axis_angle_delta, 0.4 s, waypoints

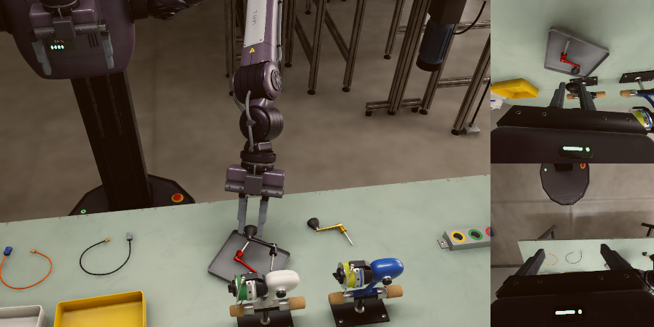R 373 44 335, 0 0 -100, 0 100 0, 110. L 663 335 103, 54 -20 -82, 38 93 2, 26. Camera 1221 213 834, -71 14 -70, 19 98 0

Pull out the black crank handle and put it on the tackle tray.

right position: 0.0 -0.1 0.0; rotation: 0.89 -0.45 -0.08 0.1
left position: -1.1 1.7 -3.6; rotation: 0.09 0.12 -0.99 15.8; gripper: 0.0
